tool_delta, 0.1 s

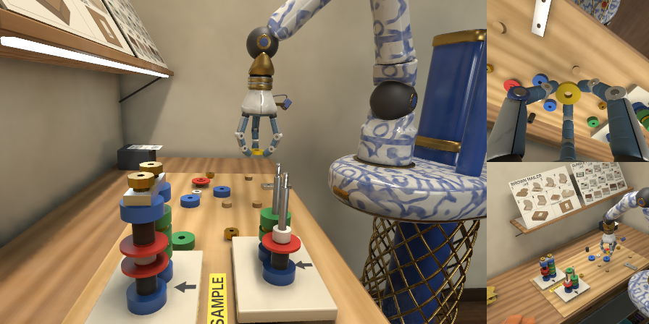R 39 149 714, -1 100 1, 7 1 -100, 34, tips 0 -25 146, 22 13 145, -21 13 145. Base. Camera 300, 1 25 97, 100 -4 0

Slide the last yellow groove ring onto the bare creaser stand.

R500552476499500500485t500509496i488493495m511493495 B500500500
